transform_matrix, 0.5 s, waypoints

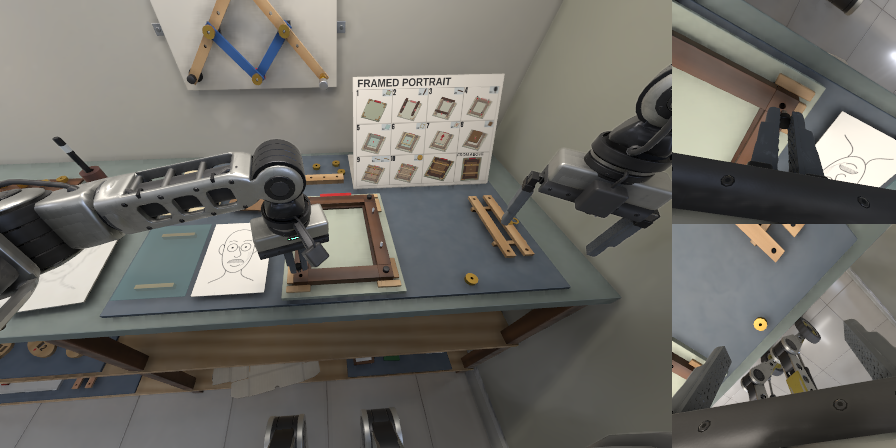R 349 -361 175, 0 0 -100, -57 -82 0, 110. L 370 51 84, 0 0 -100, -27 96 0, 10. Base. Head -3 48. Camera 119 -5 471, 67 -4 -74, -6 -100 0
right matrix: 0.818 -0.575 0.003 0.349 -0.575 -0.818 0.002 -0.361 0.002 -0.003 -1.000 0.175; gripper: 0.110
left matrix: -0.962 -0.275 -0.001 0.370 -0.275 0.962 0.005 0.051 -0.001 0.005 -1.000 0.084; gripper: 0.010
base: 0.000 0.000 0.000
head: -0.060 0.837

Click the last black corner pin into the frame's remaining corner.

right matrix: 0.818 -0.575 0.003 0.349 -0.575 -0.818 0.002 -0.361 0.001 -0.003 -1.000 0.175
left matrix: -0.966 -0.260 0.007 0.370 -0.260 0.966 0.000 0.049 -0.007 -0.002 -1.000 0.070; gripper: 0.000
